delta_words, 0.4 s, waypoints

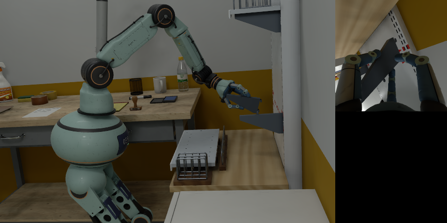R 317 407 1822, 71 46 -54, 63 -75 19, 43, tips 0 -35 147, 15 9 141, -30 20 147. Base. Camera 1337, -2 23 97, 100 9 0

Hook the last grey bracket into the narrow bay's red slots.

R right 29 up 14 away 4 tipnear 12 cw 8 tipright 12 close 15t500515496i499500500m512481493 B500500500
